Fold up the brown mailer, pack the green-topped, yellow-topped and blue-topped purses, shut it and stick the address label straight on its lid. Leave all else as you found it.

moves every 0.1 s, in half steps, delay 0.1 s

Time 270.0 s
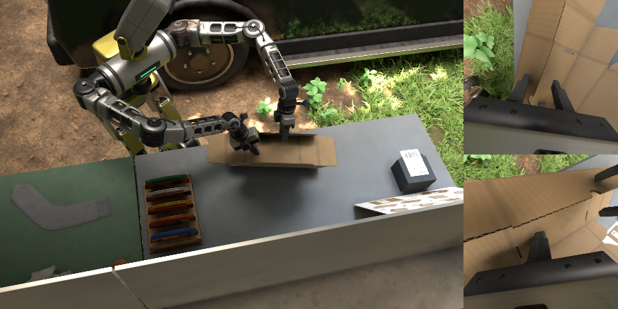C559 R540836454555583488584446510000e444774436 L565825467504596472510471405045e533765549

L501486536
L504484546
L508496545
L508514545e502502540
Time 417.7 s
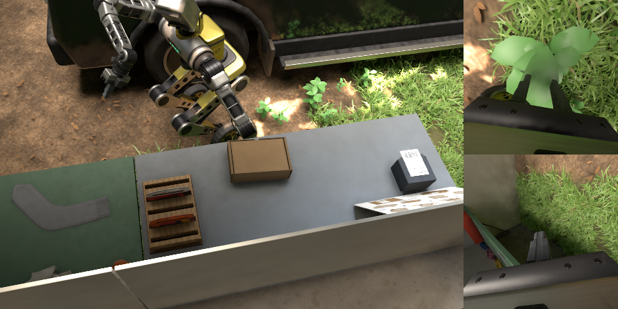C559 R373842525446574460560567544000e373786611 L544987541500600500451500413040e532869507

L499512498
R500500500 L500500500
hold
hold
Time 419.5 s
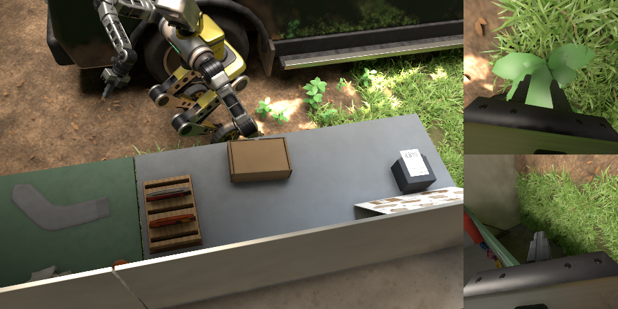C559 R373842525446574460560567544000e373786611 L553989537500600500451500413040e533870510

hold
L487478506
L472458510
L460464515500498500500
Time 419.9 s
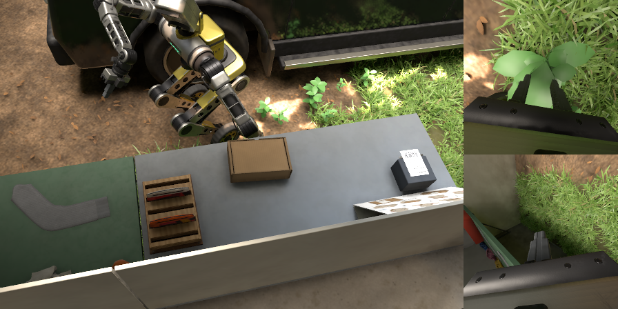C559 R373842525446574460560567544000e373786611 L551986538500600500451500413040e534868509

L450482521500494500540
L442494524500492500540
L445498524500494500540
L464500516500496500516
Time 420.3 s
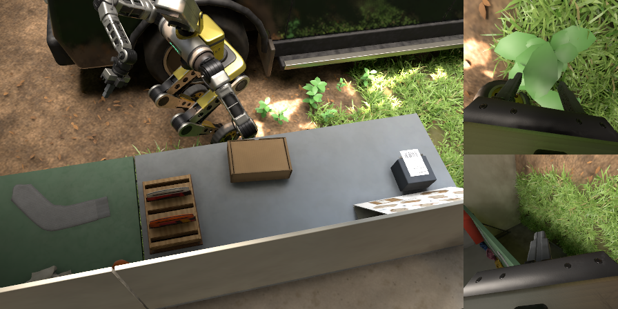C559 R373842525446574460560567544000e373786611 L539982543500600500455500410081e532866505

L488500505
hold
hold
hold
hold
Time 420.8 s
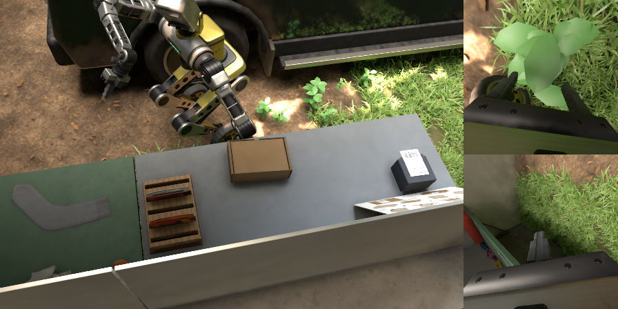C559 R373842525446574460560567544000e373786611 L537982543500600500456500410088e531866505

L500502500
L500506500
L498510501e491510502
L500512500
L500512500
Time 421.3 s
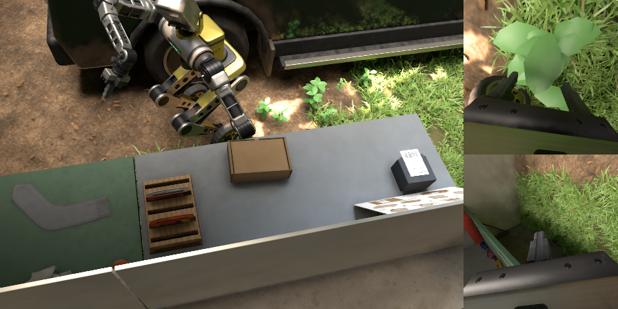C559 R373842525446574460560567544000e373786611 L537983543500600500456500410088e531867505

L500512500
L500512500
L500512500
L500510500
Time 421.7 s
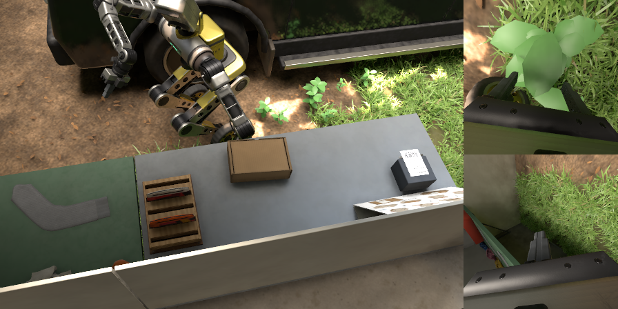C559 R373842525446574460560567544000e373786611 L537986543500600500456500410088e530869506

L500510500
L501512502
L500500500
hold
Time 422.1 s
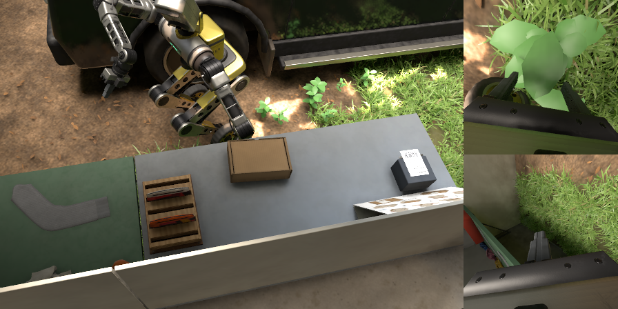C559 R373842525446574460560567544000e373786611 L537987543500600501456501410088e530870507

hold
hold
hold
hold
L489482496501504502500
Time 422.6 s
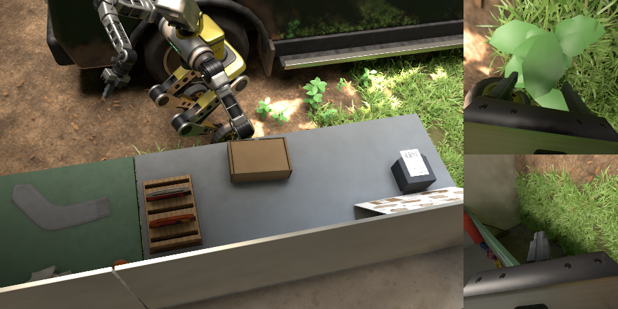C559 R373842525446574460560567544000e373786611 L537987543500600500456500410088e530870507

L475466492505506503490
L456476484509510508500
L438498481512516511474
L428506479515518511500
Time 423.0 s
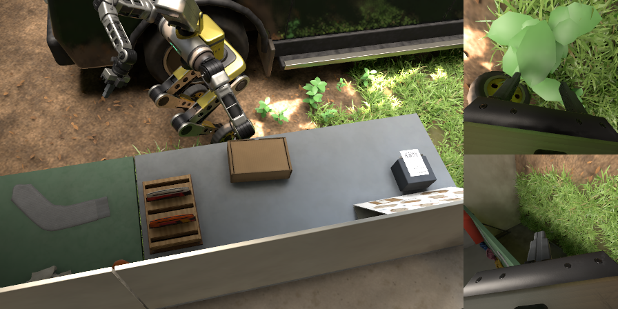C559 R373842525446574460560567544000e373786611 L528983541495600506449503414052e529865502

L427506477515518511460
L428506479515516511460
L434506479513516510477
L459502487508510506500
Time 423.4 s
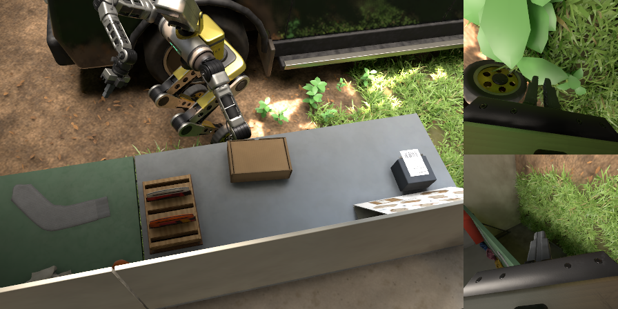C559 R373842525446574460560567544000e373786611 L515984536490598517439507421011e525864499

L486500496
hold
hold
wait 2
L500504500
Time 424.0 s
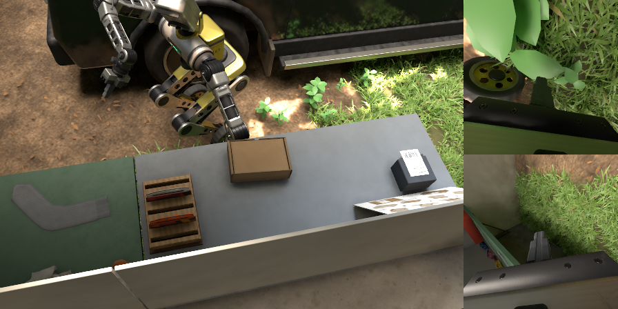C559 R373842525446574460560567544000e373786611 L511984535488597519437508423000e523864498

L500508500
L498510501
L501510502
L500512500
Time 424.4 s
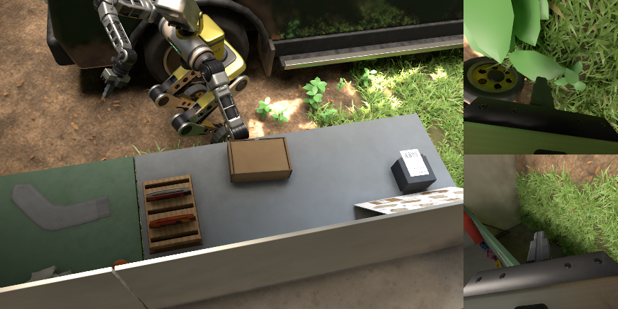C559 R373842525446574460560567544000e373786611 L511986535488597519437508423000e523865498

L500512500
L500512500
L502512499
L500512500
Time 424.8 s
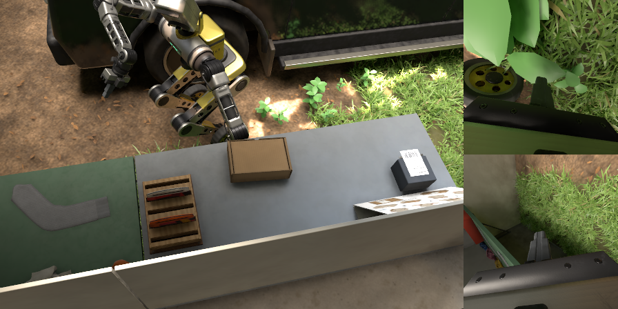C559 R373842525446574460560567544000e373786611 L511988535488597519437508423000e522867500

L500510500
L500510500
L500512500
L500512500
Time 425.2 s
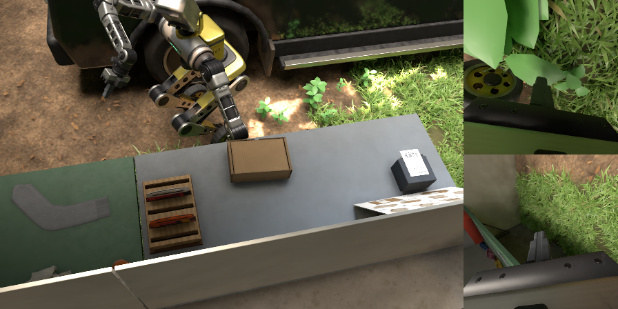C559 R373842525446574460560567544000e373786611 L511991535488597519437508423000e522869501

L500512500
L500512500
L500512500
L499512498
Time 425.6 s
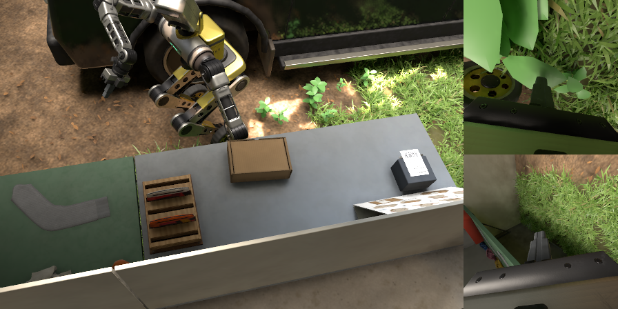C559 R373842525446574460560567544000e373786611 L511993535488597519437508423000e522871503

L499510498
L500510500
L500512500
L501512502
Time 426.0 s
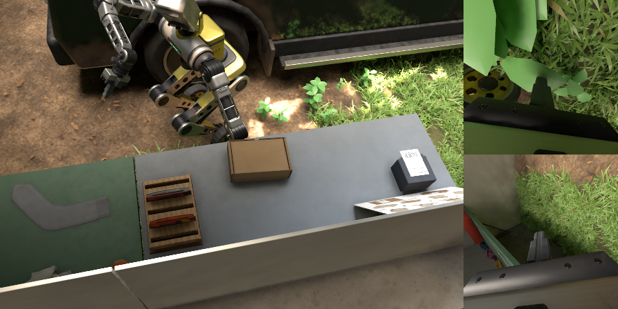C559 R373842525446574460560567544000e373786611 L511996535488597519437508423000e522873505

L500512500
L500510500
L500510500
L500512500
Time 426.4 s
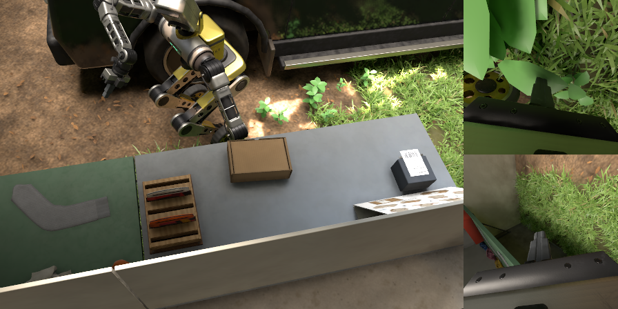C559 R373842525446574460560567544000e373786611 L511998535488597519437508423000e522875506

L500512500
L500512500
L500512500
L500512500
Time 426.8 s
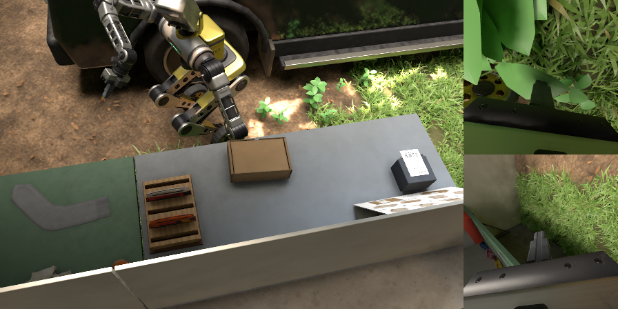C559 R373842525446574460560567544000e373786611 L511999535488597519437508423000e522877508

L500510500
L500508500
hold
L500500500
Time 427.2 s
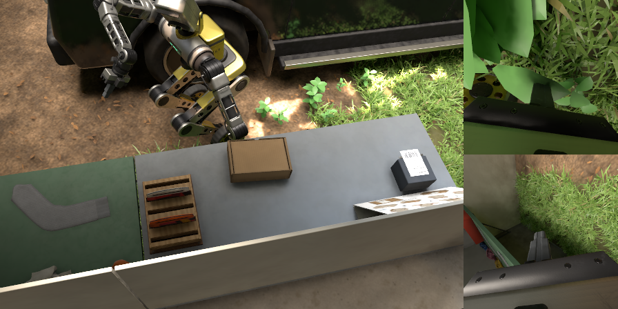C559 R373842525446574460560567544000e373786611 L511999535488597519437508423000e522879511

hold
L500498500
L500468500
L503426500e492442437
L525412508496504498500e498434437
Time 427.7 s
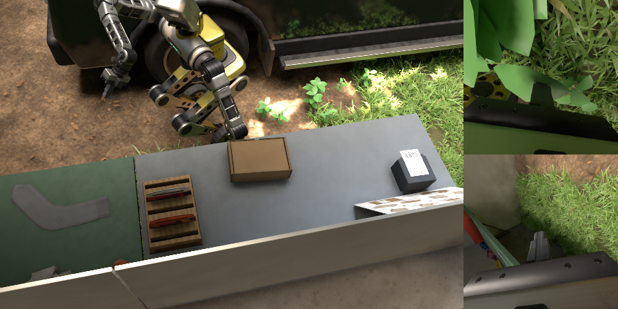C559 R373842525446574460560567544000e373786611 L511998535488598519437507423000e522873504

L551422521492506494540
L571438530487508490540
L585448534483512486532
L566466526487510490500
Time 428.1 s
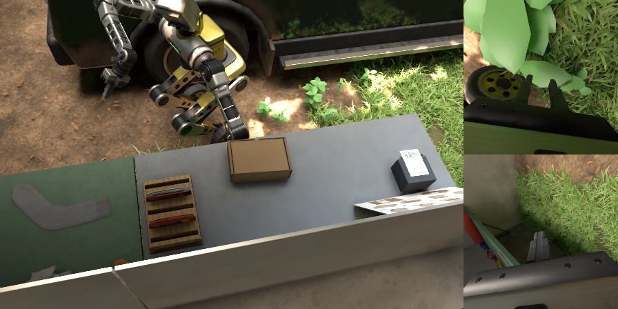C559 R373842525446574460560567544000e373786611 L520984539493599513434506425040e524865499

L529486513495504497500
hold
L500500500
hold
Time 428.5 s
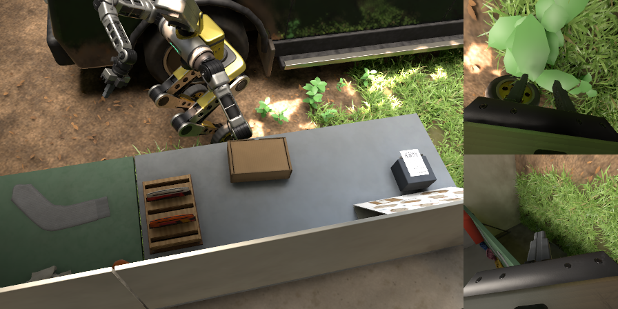C559 R373842525446574460560567544000e373786611 L529979542498600508431504427050e526863499

hold
L501502502 B501500500
L505500503 B503500500
L507500505 B504500500
L508500506 B505500500
L509500508 B506500500
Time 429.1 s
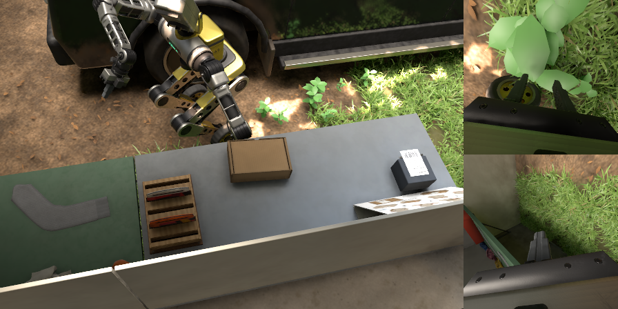C559 R372842525446574460560567544000e372786610 L529979542498600508432504427050e526864499

L512500508 B507500500
L513500510 B508500500
L515500511 B510500500
L519500513 B511500500
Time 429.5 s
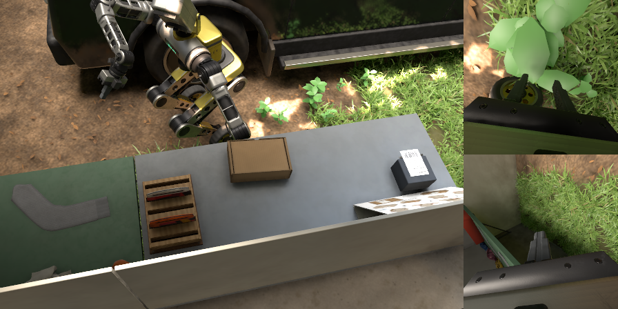C559 R369842522446574460560567544000e369786608 L529979543498600508431504427050e524864498

L519500513 B511500501
L520500515 B512500501
L521500516 B513500500
L524500517 B514500500
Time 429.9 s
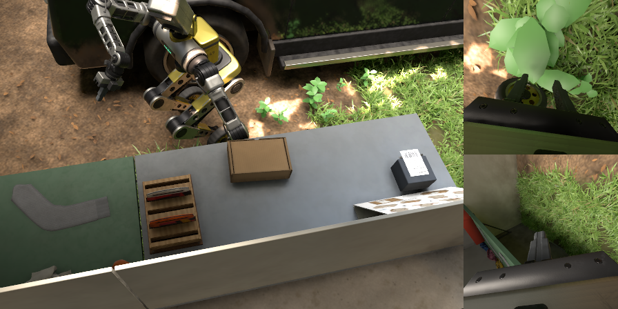C559 R366842520446574460560567544000e365786605 L529979543498600508432504427050e522865497

L524500517e499510508 B514500500
L524500517 B515500500
L522500518 B516500500
L526500520 B516500501
